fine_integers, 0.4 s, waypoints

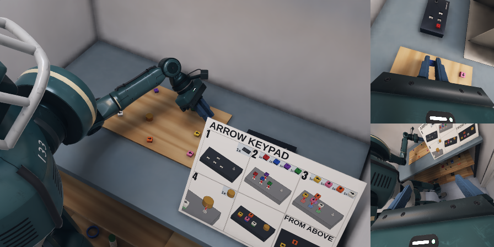R 344 -204 1179, -5 83 -55, 92 -17 -35, 110. L 308 617 881, 68 -10 -72, -14 -99 0, 14. Base. Camera 491 -307 1852, -19 65 -73, 95 30 2
34373,-20434,117935,-18247,-12604,-6151,11000,30758,61702,88096,28616,-2013,11453,1442,0,0,0

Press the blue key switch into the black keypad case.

34367,-20438,117934,-18245,-12603,-6151,11000,44494,59311,87699,28519,-2495,11428,42,3,-7,-1
